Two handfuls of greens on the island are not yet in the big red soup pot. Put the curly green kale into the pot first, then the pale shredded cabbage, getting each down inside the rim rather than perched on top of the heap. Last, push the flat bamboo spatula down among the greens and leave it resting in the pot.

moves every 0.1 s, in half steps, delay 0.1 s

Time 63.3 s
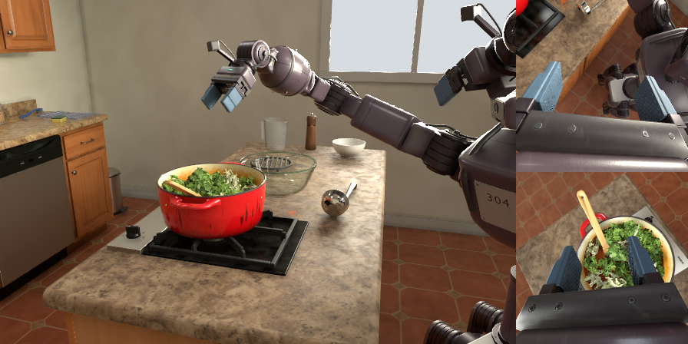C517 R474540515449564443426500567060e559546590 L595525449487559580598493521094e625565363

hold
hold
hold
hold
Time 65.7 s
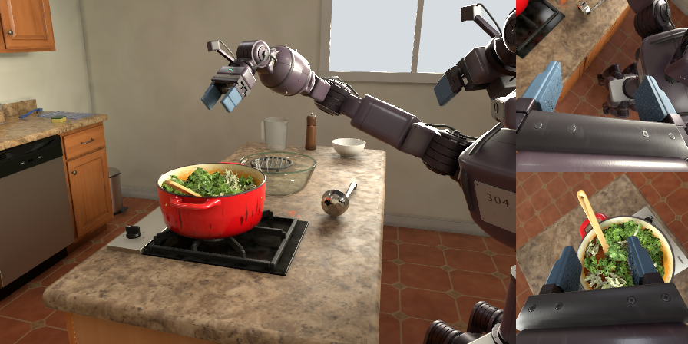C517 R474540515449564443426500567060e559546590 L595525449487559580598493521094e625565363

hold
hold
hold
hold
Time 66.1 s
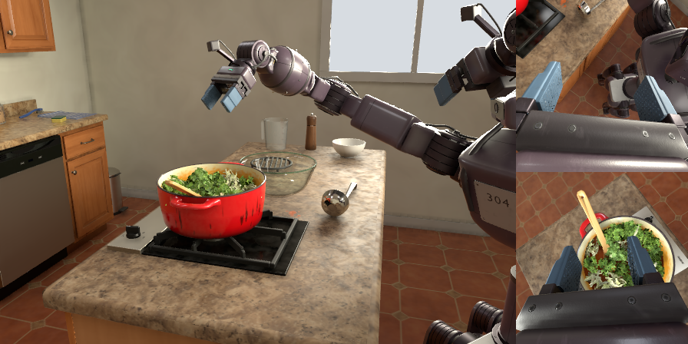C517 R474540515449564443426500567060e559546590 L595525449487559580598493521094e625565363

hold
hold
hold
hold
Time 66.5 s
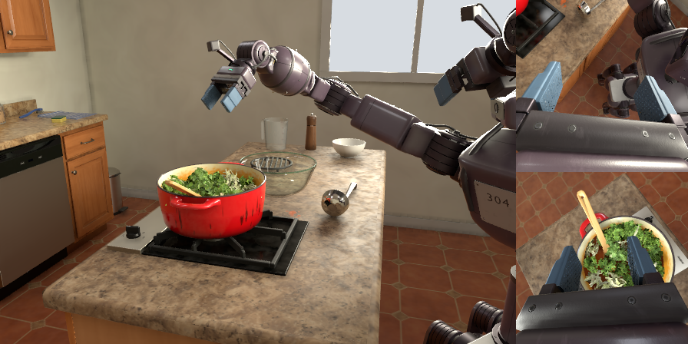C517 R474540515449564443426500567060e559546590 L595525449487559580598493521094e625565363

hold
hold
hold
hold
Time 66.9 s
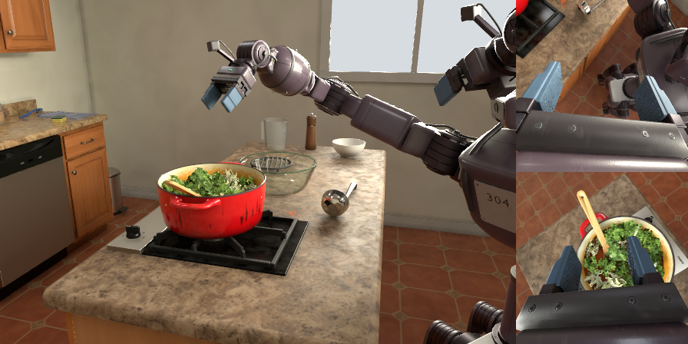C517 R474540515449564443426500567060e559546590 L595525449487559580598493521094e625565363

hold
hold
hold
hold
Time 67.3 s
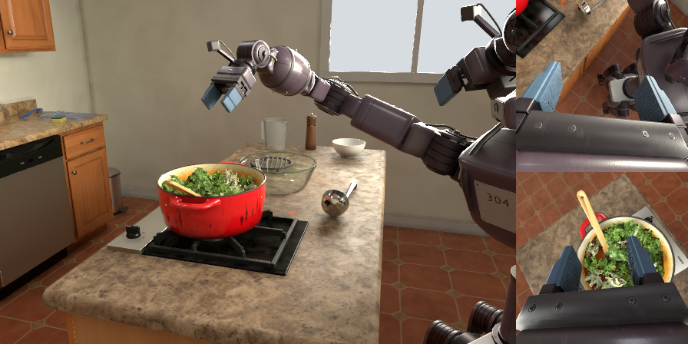C517 R474540515449564443426500567060e559546590 L595525449487559580598493521094e625565363

hold
hold
hold
hold
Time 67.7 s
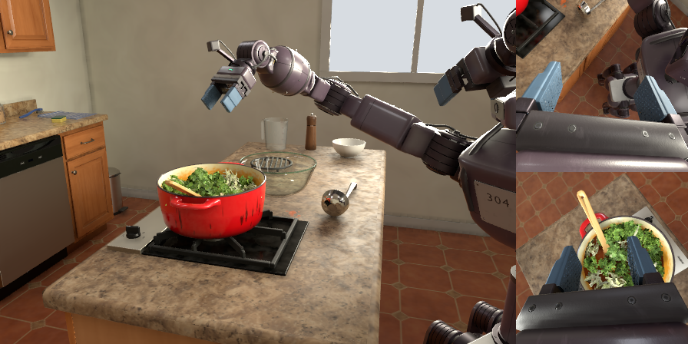C517 R474540515449564443426500567060e559546590 L595525449487559580598493521094e625565363

hold
hold
hold
hold
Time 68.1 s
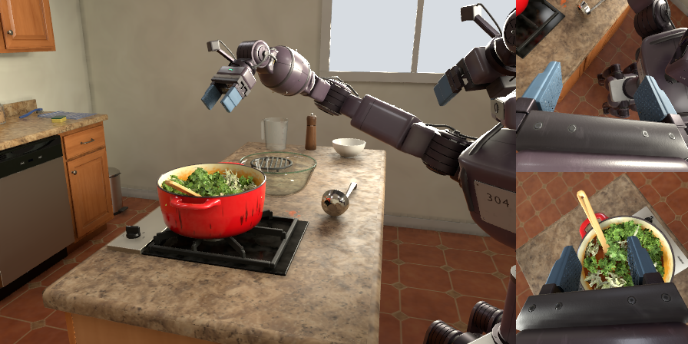C517 R474540515449564443426500567060e559546590 L595525449487559580598493521094e625565363

hold
hold
hold
hold
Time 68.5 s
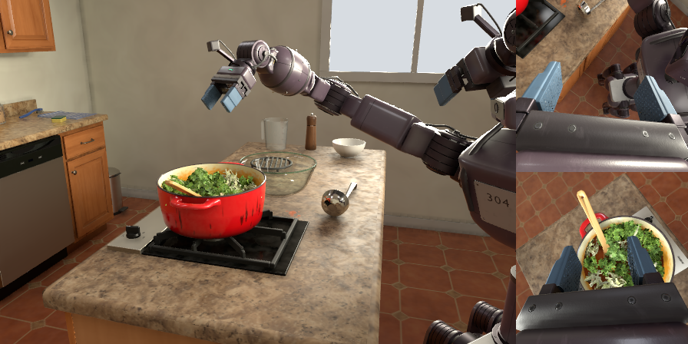C517 R474540515449564443426500567060e559546590 L595525449487559580598493521094e625565363

hold
hold
hold
hold
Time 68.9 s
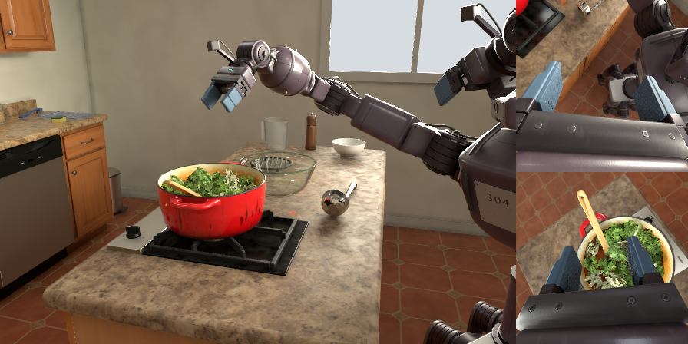C517 R474540515449564443426500567060e559546590 L595525449487559580598493521094e625565363

hold
hold
hold
hold
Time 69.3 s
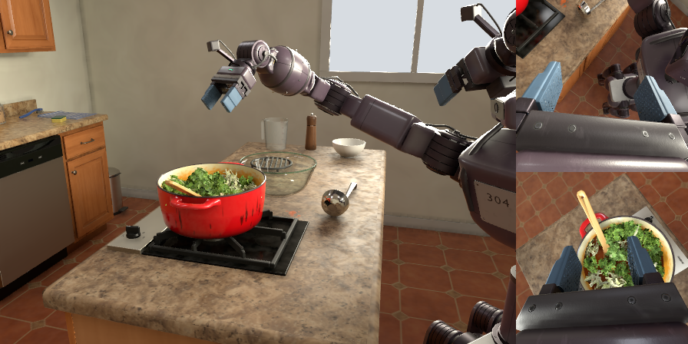C517 R474540515449564443426500567060e559546590 L595525449487559580598493521094e625565363

hold
hold
hold
hold
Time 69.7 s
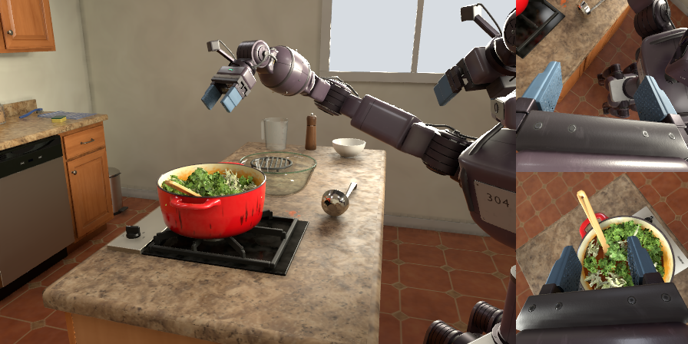C517 R474540515449564443426500567060e559546590 L595525449487559580598493521094e625565363

hold
hold
hold
hold
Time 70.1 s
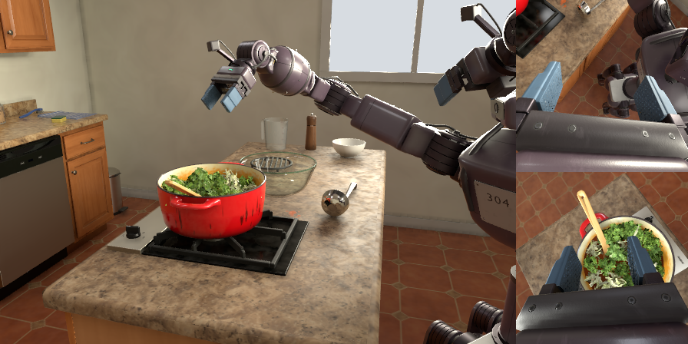C517 R474540515449564443426500567060e559546590 L595525449487559580598493521094e625565363

hold
hold
hold
hold
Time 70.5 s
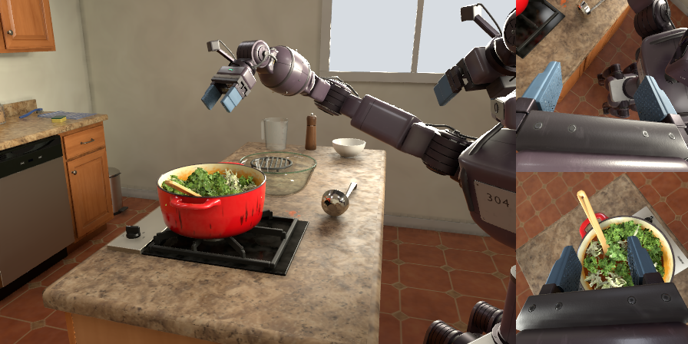C517 R474540515449564443426500567060e559546590 L595525449487559580598493521094e625565363

hold
hold
hold
hold
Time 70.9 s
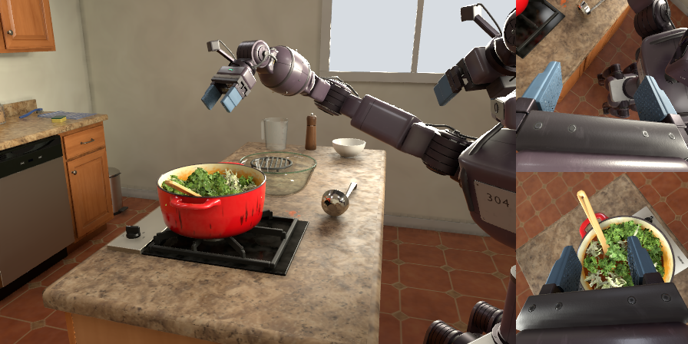C517 R474540515449564443426500567060e559546590 L595525449487559580598493521094e625565363

hold
hold
hold
hold
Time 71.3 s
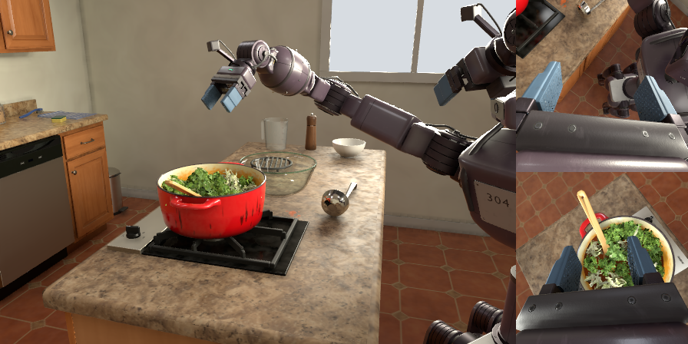C517 R474540515449564443426500567060e559546590 L595525449487559580598493521094e625565363

hold
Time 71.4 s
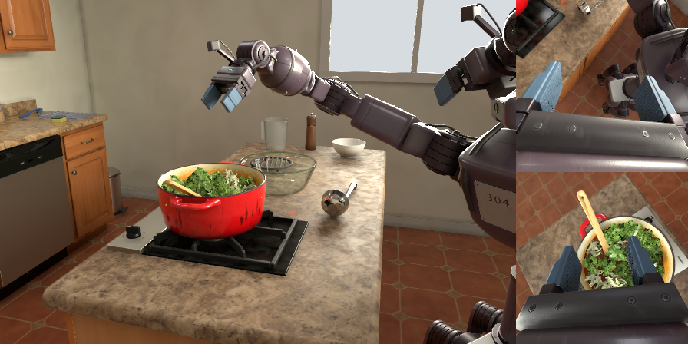C517 R474540515449564443426500567060e559546590 L595525449487559580598493521094e625565363

hold
hold
hold
hold
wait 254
done
